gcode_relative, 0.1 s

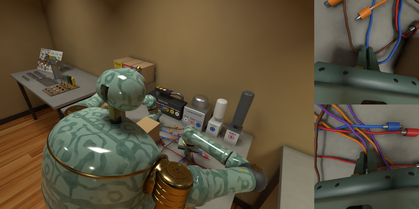R 492 -132 29, 30 9 -95, 33 -94 2, 6. L 580 139 25, 5 -40 -91, -99 -14 1, 5. Base. Camera -136 -348 732, 70 50 -51, 60 -80 4

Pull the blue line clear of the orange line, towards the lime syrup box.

T1 G91 G1 X-0.6 Y-1.4 Z0.1 A0.0 B0.0 C0.0 S0.0
T2 G91 G1 X-0.5 Y4.4 Z4.7 A0.0 B0.0 C0.0 S0.0
